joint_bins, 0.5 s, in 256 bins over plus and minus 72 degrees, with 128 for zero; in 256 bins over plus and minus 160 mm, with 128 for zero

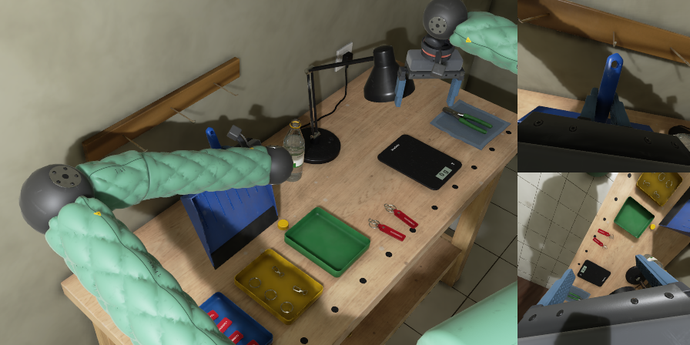R joints 111 31 -94 85 -73 98 -126, 855 -111 455, 0 0 -100, 0 100 0, 110. L joints 114 46 -126 111 35 -92 -65, 869 373 293, 66 65 -39, 70 -71 0, 22. Torso joints 750. Camera -235 324 1259, 73 -4 -68, -4 -100 2

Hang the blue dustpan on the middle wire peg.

128 128 128 128 128 128 128 255 129 130 130 123 132 133 122 0 128
